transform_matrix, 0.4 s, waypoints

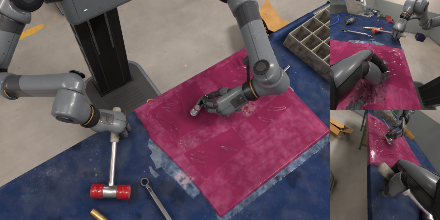R 486 -180 15, -6 -1 -100, 55 83 -4, 2, tips 16 25 125, 23 32 89, 6 55 124, -13 53 122. L 565 123 39, -69 -16 -71, -33 94 11, 0, tips 17 -40 122, 24 -54 124, 6 -53 123, -14 -43 56. Camera 873 -242 862, -38 24 -89, 54 84 0
right matrix: -0.832 0.552 -0.056 0.486 0.553 0.833 -0.012 -0.180 0.040 -0.041 -0.998 0.015; gripper: 0.002; thumb: 0.016 0.025 0.125; index: 0.023 0.032 0.089; middle: 0.006 0.055 0.124; ring: -0.013 0.053 0.122
left matrix: -0.646 -0.335 -0.686 0.565 -0.313 0.936 -0.162 0.123 0.697 0.110 -0.709 0.039; gripper: 0.000; thumb: 0.017 -0.040 0.122; index: 0.024 -0.054 0.124; middle: 0.006 -0.053 0.123; ring: -0.014 -0.043 0.056

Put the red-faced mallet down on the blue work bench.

right matrix: -0.838 0.545 0.006 0.487 0.545 0.838 0.000 -0.179 -0.005 0.003 -1.000 0.015; gripper: 0.000; thumb: 0.016 0.036 0.124; index: 0.023 0.030 0.092; ring: -0.013 0.054 0.122
left matrix: -0.645 -0.332 -0.688 0.565 -0.316 0.936 -0.155 0.122 0.696 0.118 -0.709 0.037; thumb: 0.022 -0.076 0.101; index: 0.023 -0.042 0.119; middle: 0.006 -0.031 0.108; ring: -0.013 -0.043 0.056
